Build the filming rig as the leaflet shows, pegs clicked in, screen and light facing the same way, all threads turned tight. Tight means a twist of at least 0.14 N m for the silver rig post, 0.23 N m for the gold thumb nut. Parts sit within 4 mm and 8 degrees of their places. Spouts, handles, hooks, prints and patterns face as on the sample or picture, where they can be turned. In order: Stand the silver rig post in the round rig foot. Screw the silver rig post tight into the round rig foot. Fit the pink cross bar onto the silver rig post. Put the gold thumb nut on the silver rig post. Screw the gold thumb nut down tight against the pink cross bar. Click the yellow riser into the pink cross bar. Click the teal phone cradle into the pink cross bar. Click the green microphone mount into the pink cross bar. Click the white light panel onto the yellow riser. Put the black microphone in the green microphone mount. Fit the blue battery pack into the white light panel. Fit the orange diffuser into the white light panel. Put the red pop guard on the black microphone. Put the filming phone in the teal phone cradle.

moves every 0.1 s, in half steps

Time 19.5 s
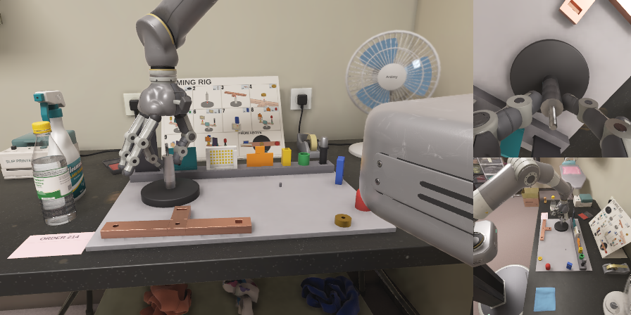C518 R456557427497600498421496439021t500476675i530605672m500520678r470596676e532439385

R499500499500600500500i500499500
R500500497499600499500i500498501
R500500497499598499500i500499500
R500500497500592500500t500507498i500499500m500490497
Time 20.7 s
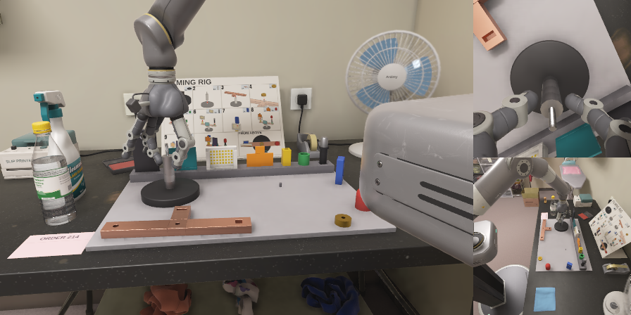C518 R456557427497600502414497551032t500471676i530607670m500526678r470600674e524434377

R500498500500470500500i500515489m500501500r500519488e513506512
R501498501500446500500i500511491r500514490
R503500503500424500500r500510492
R500500500500408500500i500503497r500506495
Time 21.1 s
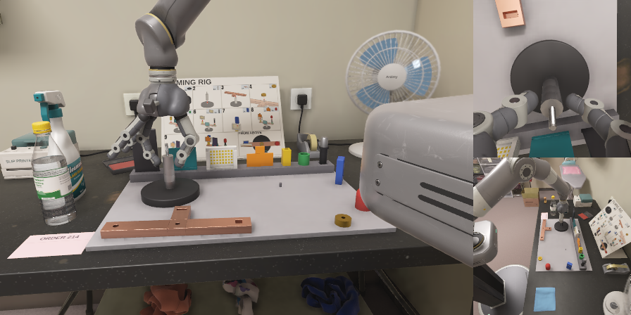C518 R456557427497600500400497506033t500470676i530623658m500527678r470622660e528435380

R500500500500402500500i500502498r500504497
R501498501500402500500r500502498
R500500500500402500500
R500500500500402500500r500501499
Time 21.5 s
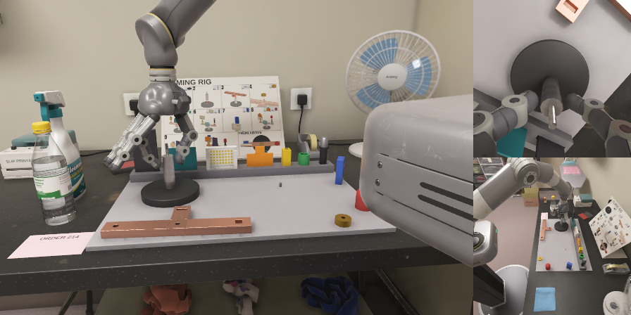C518 R456557427498600498424497435034t500470676i530624657m500527678r470621660e531438384

R500500500500402500500r500503497
R500500500500402500500r500505496
R500500500500402500500
R500500500500402500500r500503497
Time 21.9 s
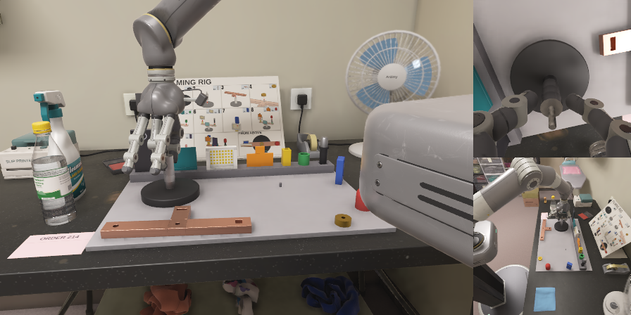C518 R456557427500600497480497402034t500470676i530624657m500527678r470624657e533442387

R500500500500402500500r500500499
R500500500500402500500m500499500e509516511
R500500500500418500500t500505500m500495500
R500500500500444500500r500501500
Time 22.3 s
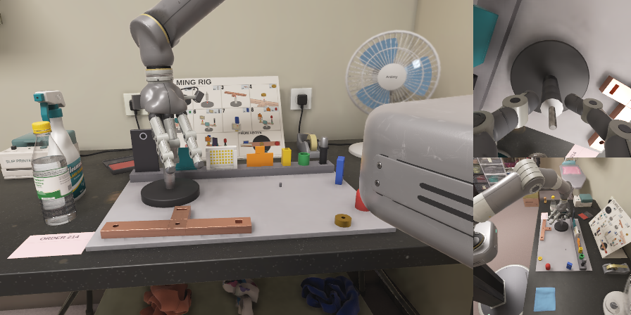C518 R457557428502600497553496415029t500472676i530624657m500525678r470624657e535445390

R500500497500458500500m500495500e510514512
R499500499500472500500t500505500m500495500e522524520
Rt500499500m500495500
R500500500500498500500t500501500m500498499
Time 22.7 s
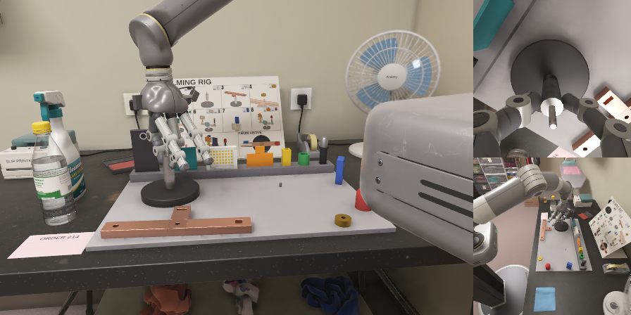C518 R456557427502600497566496425024t500474676i530624657m500521679r470625657e538448392

Rt500504499i500498502m500492497r500498502
Rt500509497i500493506m500487495r500494505
R501500501500514500500t500511496i500493506m500484494r500491508
R500500500500536500500i500492506r500492506
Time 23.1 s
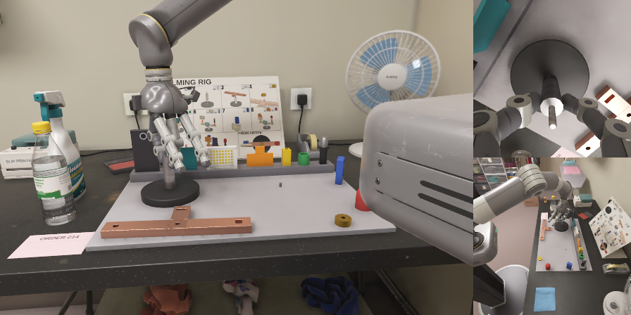C518 R456557427502600497563496423021t500476676i530619661m500520678r470620662e537448392

R500500500500562500500i500492506m500484494r500492506
R500500500500584500500t500510497i500492506r500492506
R501500499500596500500i500492505r500492505e488476483
R501500499500598500500i500492505r500492505e478466474
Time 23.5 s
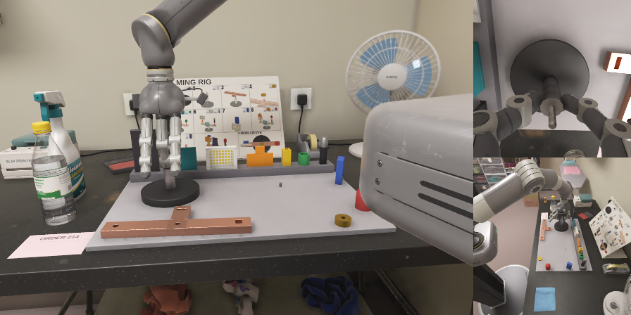C518 R456557427500600497509497400021t500476675i530610668m500520678r470610669e536445390

R500500500500598500500i500492505
R500500500500598500500i500492505r500493504
R501500499499600501500i500492504
R501500499500600500500
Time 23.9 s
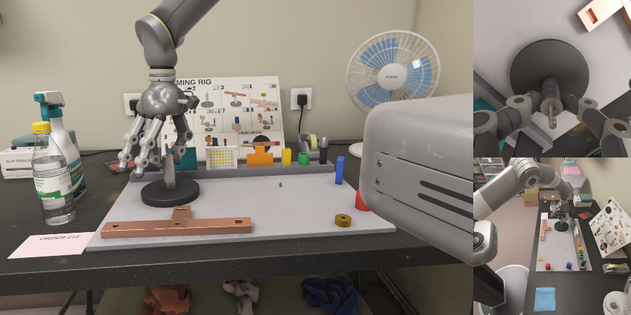C518 R456557427497600498431496428021t500476676i530599675m500520678r470601674e533440386

R501500499499598499500r500497501
R501500499500598500500i500497501
R501500499500598500500r500497501
R500500497500598500500r500496501
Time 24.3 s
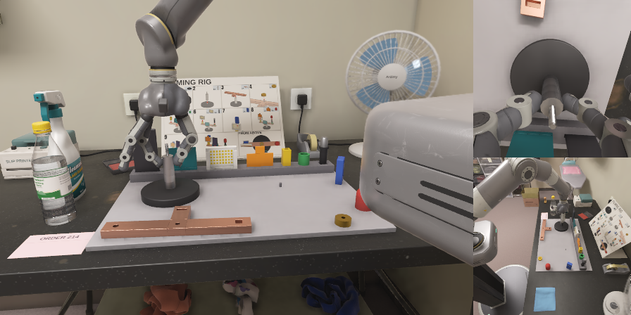C518 R456557428497600500400497495021t500476676i530595676m500520678r470597675e529436382

R500500497499598501500t500508497m500487495r500497501
R500500497499582501500t500503499m500495499r500501500
R500500497500564500500t500499500i500501500m500501500r500503499
R500500497500536500500t500498500m500502500
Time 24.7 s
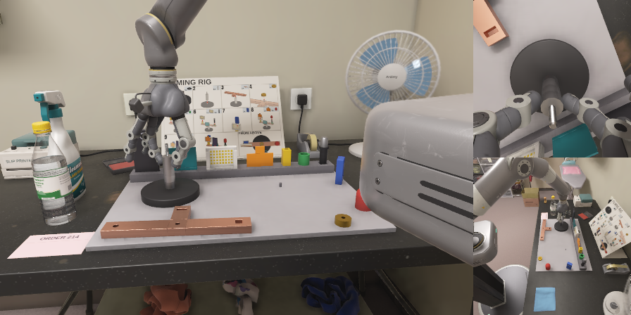C518 R456557428497600502413496549024t500475676i530596676m500522678r470597675e525434378

R500500497500512500500t500497500m500503500
R500500500t500496500m500503500
Rt500497500m500503500
Ri500510494m500503500r500510494
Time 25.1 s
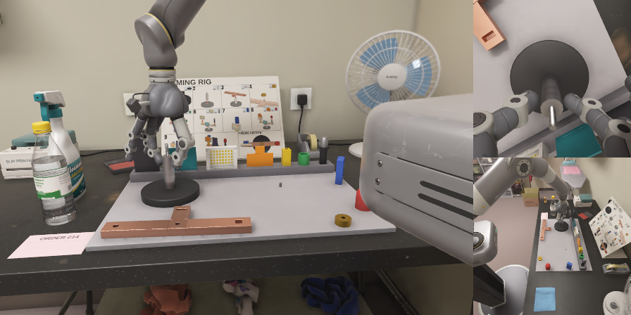C518 R456557427497600502414496551031t500471676i530596676m500525678r470598675e525433377

R500500500500496500500i500517490r500517490
R500500500500478500500i500519489m500502500r500519488
R500500500500454500500i500518488r500516489
R501500501500428500500i500511491r500510492
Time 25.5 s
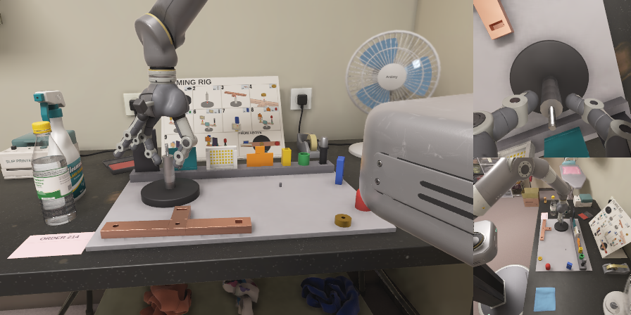C518 R456557427496600501404496528033t500471676i530619662m500527678r470620661e526434378

R500500500500410500500i500507494r500506495
R500498500500404500500i500504496r500503497
R500498500500402500500r500502498
R501500501500402500500i500504497
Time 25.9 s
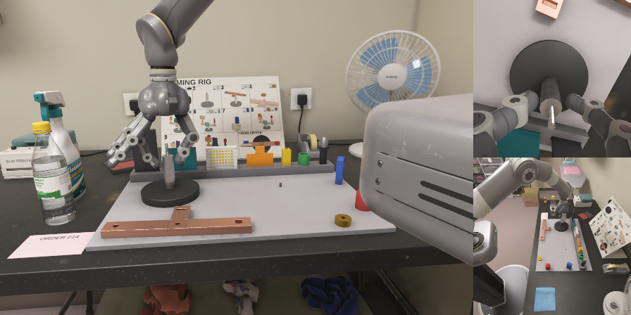C518 R456557427497600498410496456033t500471676i530621660m500527678r470624657e530437383

R501500501500402500500i500505496
R500500500500402500500i500503497
R500500500500402500500e515520516
R499500499500402500500i500501499
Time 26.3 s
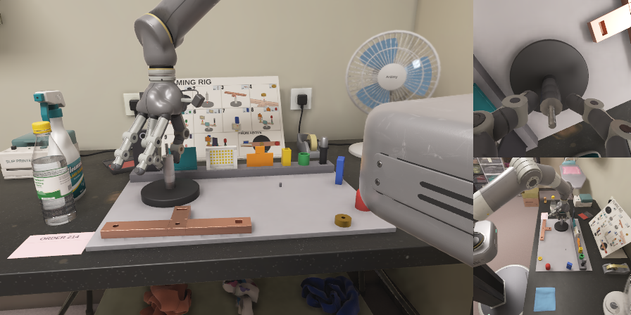C518 R456557427499600496465496406033t500471676i530622659m500527678r470624657e533441387

R500500500500402500500
R500498500501400501500
R500500500501400501500
R500502500500412500500t500505500i500501499m500495500
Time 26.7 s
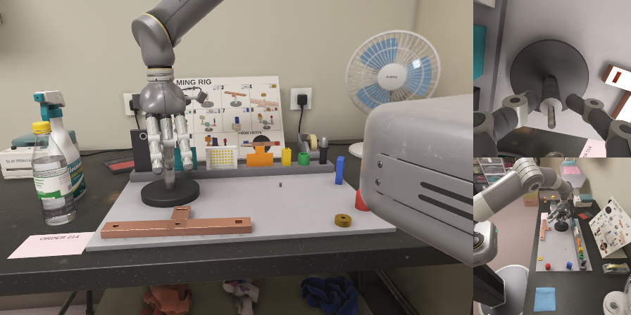C518 R457557427501600497539497408033t500471676i530623658m500527678r470624657e535444389

R499500501500436500500
R500500500500456500500m500495500e506510508
R501500499500468500500t500505500i500502498m500494500e522526520
R501500499500484500500t500499500m500495500
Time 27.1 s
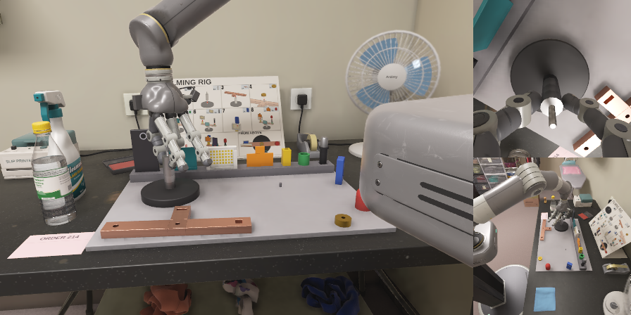C518 R456557427502600497566496425023t500475676i530622659m500522679r470624657e537447392

Rt500501500m500498500
Rt500505498i500501499m500493497r500498502
Rt500510497i500497502m500487495r500493506
R500500500500508500500t500512496i500493505m500484494r500493506
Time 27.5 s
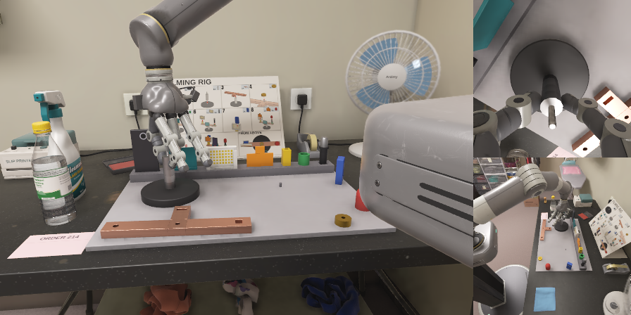C518 R457557427502600497565496424021t500475676i530618663m500520678r470621660e538448392

R500500500500528500500i500492506m500485494r500492506e503502503
R500500500500554500500i500495504m500484494r500492506
R500500500500578500500i500498501r500492506
R500500500500592500500r500492505e481476482
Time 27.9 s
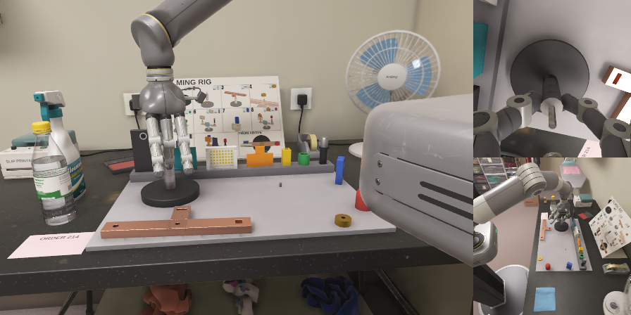C518 R456557427501600497524497403021t500476676i530607671m500520678r470611668e538447392

R500500500500598500500r500492505e472464471
R500500500500598500500i500503498r500492505
R500500500500598500500r500492505
R501500499499600499500i500504497r500493504
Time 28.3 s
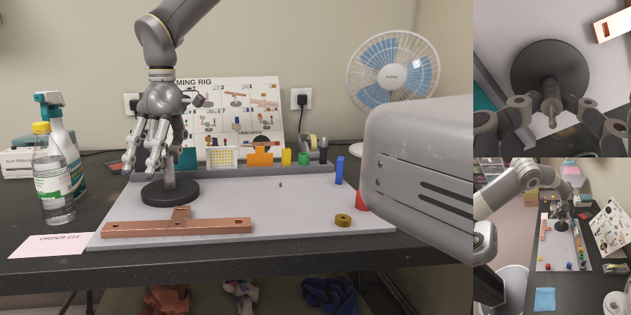C518 R456557427498600497451497413021t500476676i530605672m500520678r470601674e533441387

R501500499499598499500
R501500499500598500500
R501500499500598500500
R500500497500598500500
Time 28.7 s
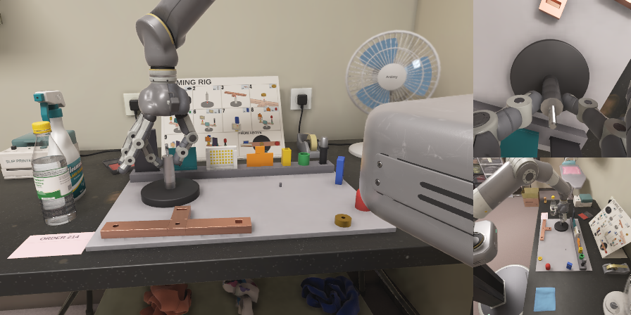C518 R456557428497600499408497462021t500476676i530602674m500520678r470598675e530438383

R500500497500598500500
R500500497500600500500i500506497m500485495r500499500
R500500497500588500500t500505499i500503498m500493498
R500500497500570500500t500499500i500499500m500499500r500501500
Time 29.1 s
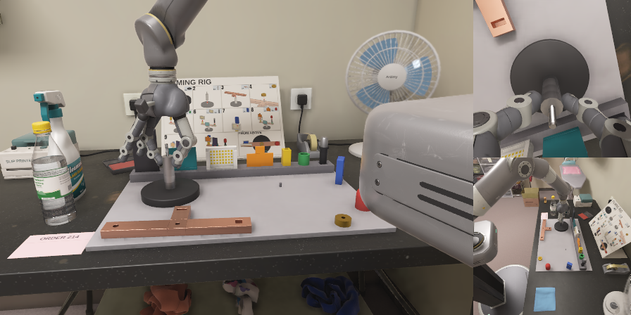C518 R456557428497600502408496539021t500476676i530604672m500520678r470597675e526434378

R500500497500544500500t500498500i500496503m500501500r500501500
R499500499500518500500t500497500i500495503m500502500
Rt500496500m500503500
Rt500495500i500507496m500506500r500508495
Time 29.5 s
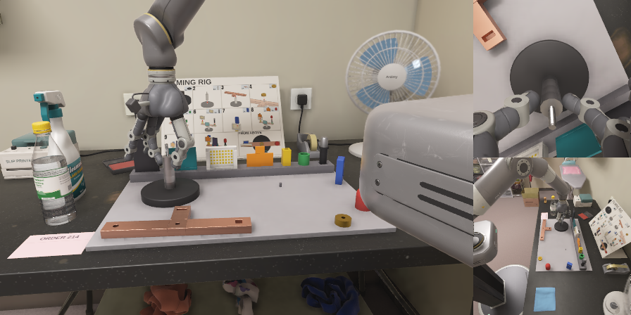C518 R456557427497600502414496551028t500472676i530600675m500523679r470599675e524433377

Rt500497500i500515491r500515491
Rt500499500i500519486r500520487
R501500499500484500500i500513490r500515490
R501500499500460500500i500507494r500510492
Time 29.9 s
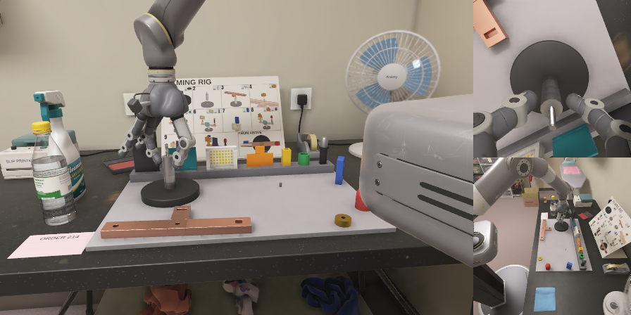C518 R456557427497600502410496543035t500470676i530615665m500528679r470619662e525433377

R501500501500436500500i500506495r500505495
R503500503500416500500r500505496
R501500501500404500500r500505496e526518527
R499498501500402500500i500505496
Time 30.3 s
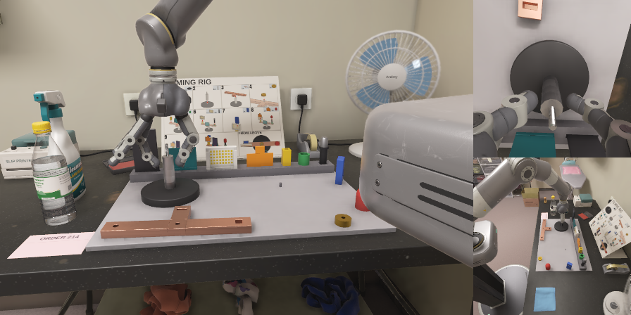C518 R456557427497600500402497479035t500470676i530616664m500528679r470623659e529436382

R499498501500402500500i500505496r500503497
R500500500500402500500i500505496
R501500499500402500500i500505496
R501500501500402500500i500505496
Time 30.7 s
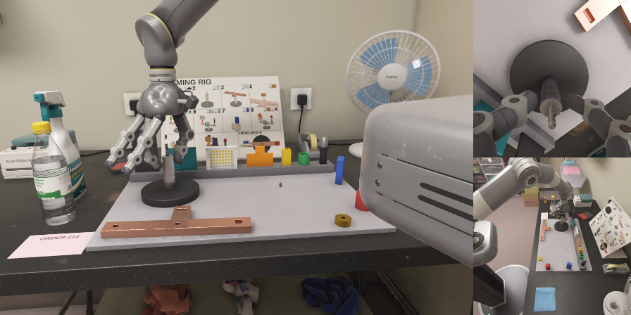C518 R456557427498600497443496418035t500470676i530622660m500528679r470625657e533440386

R499500501500400500500
R500500500500400500500
R500500500500402500500
R500500500501402501500
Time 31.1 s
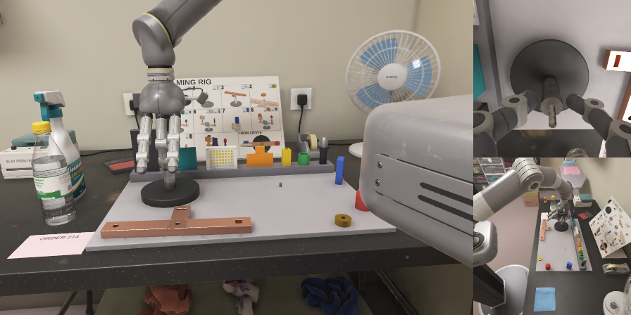C518 R456557427500600496516496401035t500470676i530625657m500528679r470625657e534443388

R500500500500406500500t500504500m500495500
R500500500500428500500t500505500m500494500
R500500500500452500500t500505500m500494500e506510508
R501500499500464500500t500505500m500494499e522524520
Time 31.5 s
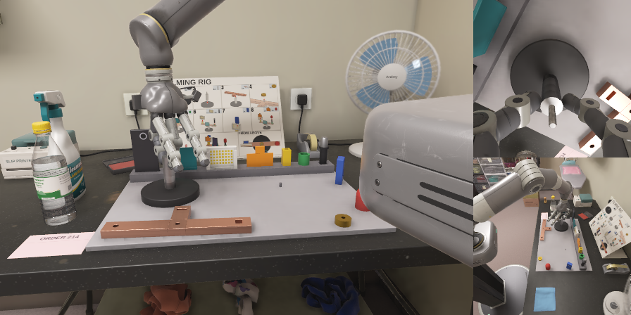C518 R456557427502600497559496419026t500474676i530625657m500523679r470625657e535445390

R500500500500480500500t500501500m500494500e523524519
R501500501500494500500t500502499m500497499
Rt500506498i500496503m500491497r500496503
Rt500510497i500493506m500486494r500493506
